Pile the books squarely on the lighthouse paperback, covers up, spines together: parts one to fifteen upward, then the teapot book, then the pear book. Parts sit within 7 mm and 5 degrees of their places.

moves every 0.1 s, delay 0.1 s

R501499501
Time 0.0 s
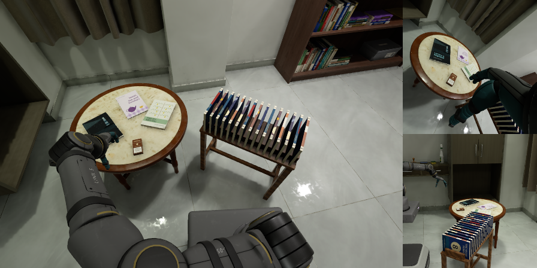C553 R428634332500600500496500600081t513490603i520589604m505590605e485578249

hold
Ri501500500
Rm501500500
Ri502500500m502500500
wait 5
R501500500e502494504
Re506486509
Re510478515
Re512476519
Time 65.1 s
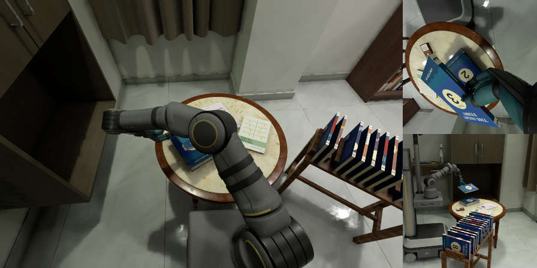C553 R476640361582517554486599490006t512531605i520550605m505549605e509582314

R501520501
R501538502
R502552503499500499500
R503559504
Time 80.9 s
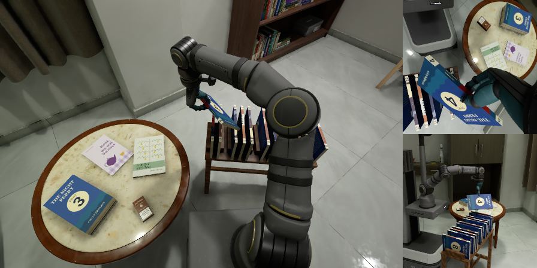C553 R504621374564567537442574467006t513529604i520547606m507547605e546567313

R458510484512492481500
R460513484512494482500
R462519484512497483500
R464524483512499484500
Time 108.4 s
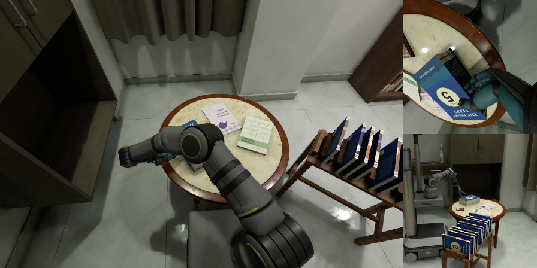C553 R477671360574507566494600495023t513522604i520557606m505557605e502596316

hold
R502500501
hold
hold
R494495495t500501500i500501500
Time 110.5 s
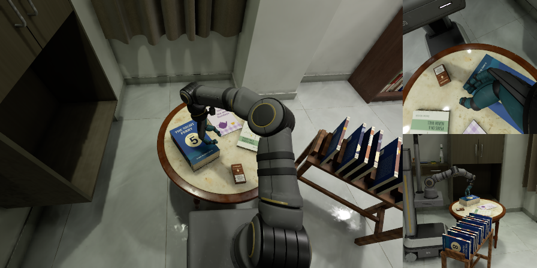C553 R521658364574567499442563448018t512524604i520555605m506555605e547585324

R540493506492515526500
R540491507495515526500
R540490508498515527500
R540488509502515526500
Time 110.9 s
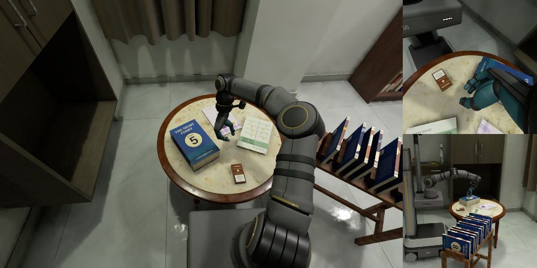C553 R534656366549585482418538457018t512524604i520555605m506555605e563586320

R540486510505515526500
R542483511507515526500e545508474
R544481511510515525500
R546480512512515524500
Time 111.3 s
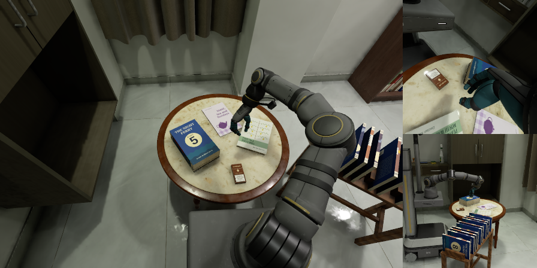C553 R545652369521596482405516472018t512524604i520555605m506555605e575587315

R546479511514515522500
R539482510512513518500
R530486507510510513500
R516492504505506508500
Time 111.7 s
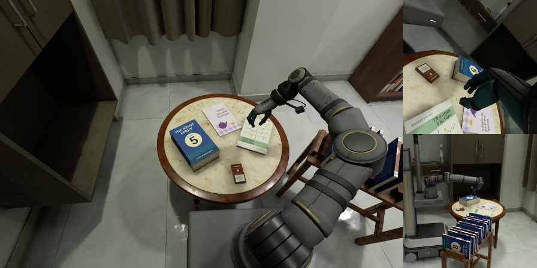C553 R559645374493600497401493491018t512524604i520555605m506555605e589591303

hold
R502499501
hold
hold
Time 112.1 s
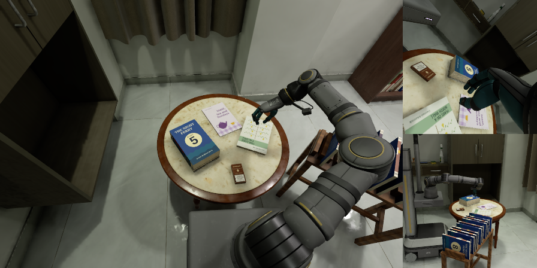C553 R561644374489599499401489493018t512524604i520555605m506555605e590591302

hold
hold
R499500500
R498500500
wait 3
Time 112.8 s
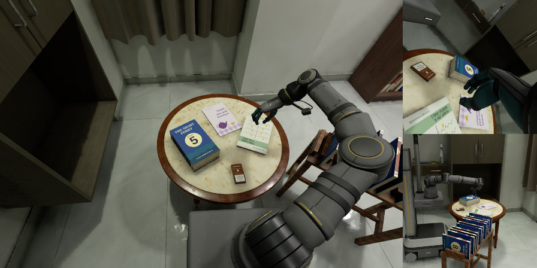C553 R561644374489599499401489493018t512524604i520555605m506555605e590591302

hold
B501495494
B502486483
B504475470
B506466457
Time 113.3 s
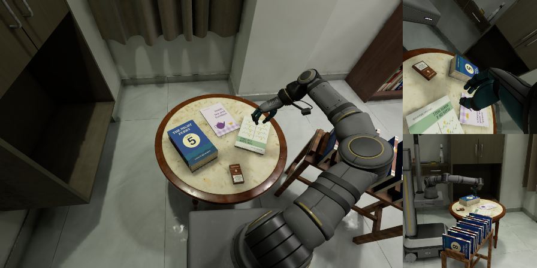C553 R561644374490599499401490493018t512524604i520555605m506555605e590591302

B507457446
B507449437
B507443430
B507439424
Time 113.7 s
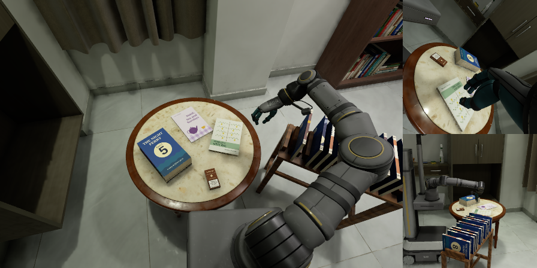C553 R561644374490599499401490493018t512524604i520555605m506555605e590591302

B507436420
B508435419
B508436420
B507439423
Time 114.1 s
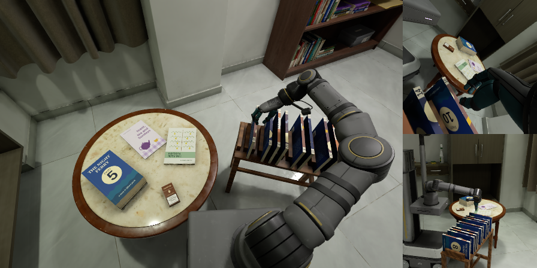C553 R561644374489599499401489493018t512524604i520555605m506555605e590591302

B507443429
B507449436
B506456445
B505464456
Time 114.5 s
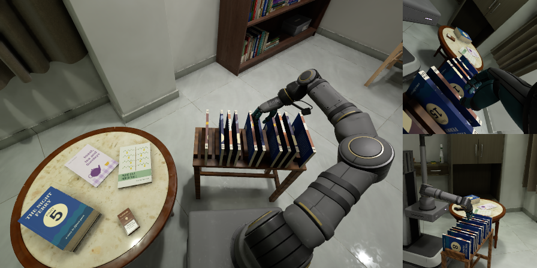C553 R561644374489599499401489493018t512524604i520555605m506555605e592591302

B504474468
B503485480
hold
hold
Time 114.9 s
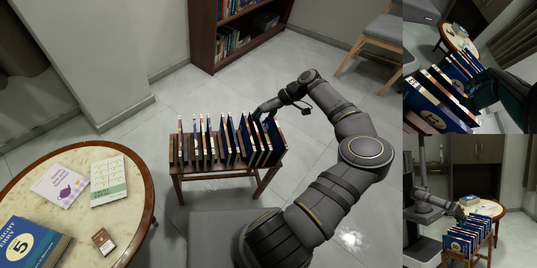C553 R561644374489599499401489493018t512524604i520555605m506555605e589591302

hold
hold
hold
hold
hold
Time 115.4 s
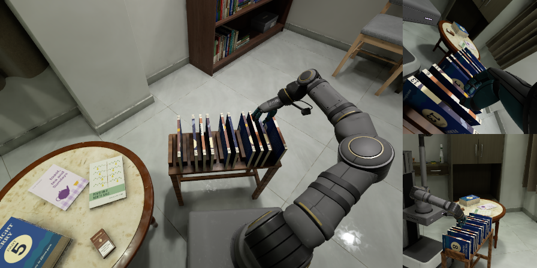C553 R561644374489599499401489493018t512524604i520555605m506555605e590591302

hold
R498505500
R495512501500499500500
R493522501
R492527501500498500500
R494526501
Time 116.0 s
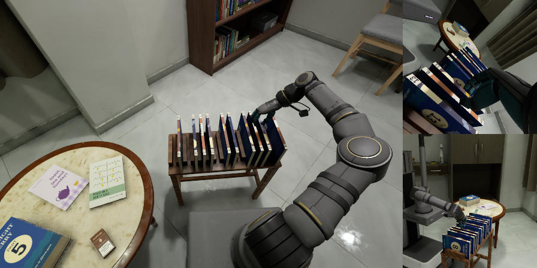C553 R559649374489599499401489492018t512524604i520555605m506555605e590594303

R496521500
R499514500
R501507500
R504503500
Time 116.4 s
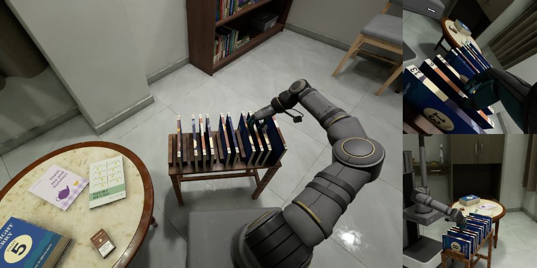C553 R558655375489599499401489491018t512524604i520555605m506555605e590596304

R505501500
hold
R502501501
R501503501
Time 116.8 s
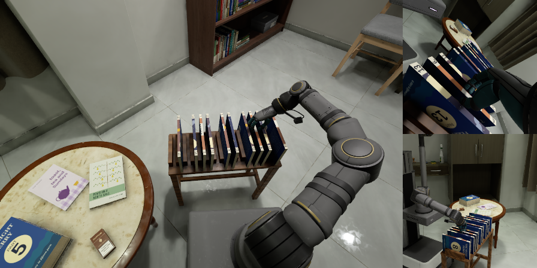C553 R559656375489599499401489491018t512524604i520555605m506555605e590596304

R500505501
R500506500
R500507500
hold
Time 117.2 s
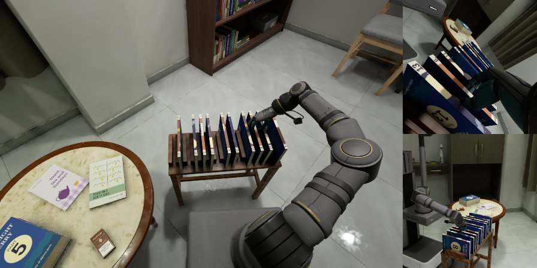C553 R559658375489599499401489491018t512524604i520555605m506555605e590597305

R500503500
hold
hold
R500500500500500499500t500505500i500495500m500495500
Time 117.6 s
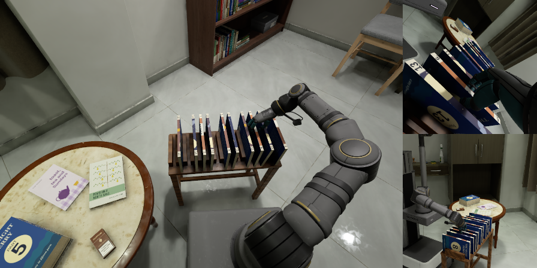C553 R559659375489599499401489491018t512524604i520555605m506555605e590598305

R499500500
R498499500501500498500t500505500i500495500m500495500
Rt500505500i500494500m500495500
R499499500t501500500i500494500m500499500
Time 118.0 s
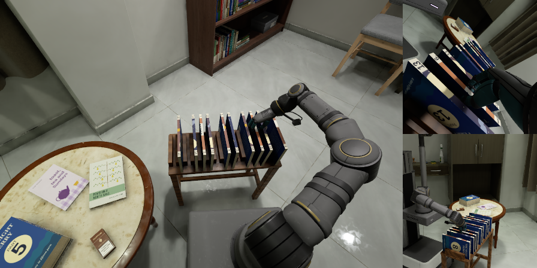C553 R559659375491600499401491491009t512528605i520550606m506550605e590597305

R499500500500500499500t501508497i499496498m500497498
Rt502517494i498494497m499494497
R498500500500500499500t502523490i498492495m499491495
R499498500i498491496
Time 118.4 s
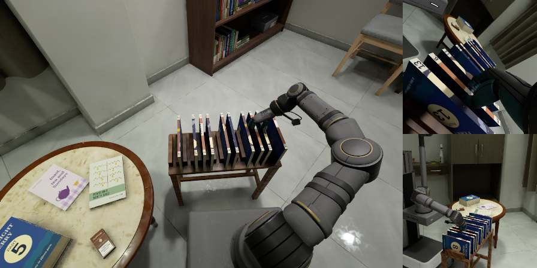C553 R559659375492600499401492491006t513530604i519549605m505549605e590596305

R499495500500500499500i498489496m499490495
R499487500500500497500t502520492
R497477499500500495500
R497460500501500494500
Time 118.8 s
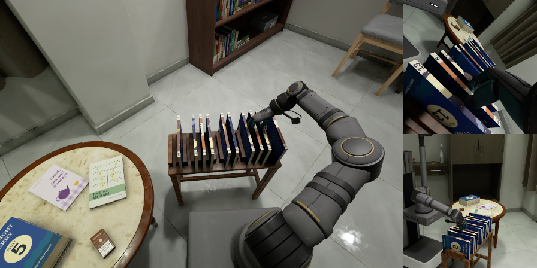C553 R559657375494600499401494491006t512531604i519549605m504549605e589595304

R497445499500500495500
R499430500e491471494
R498422500500500498500e488472496
R494423503501499497500
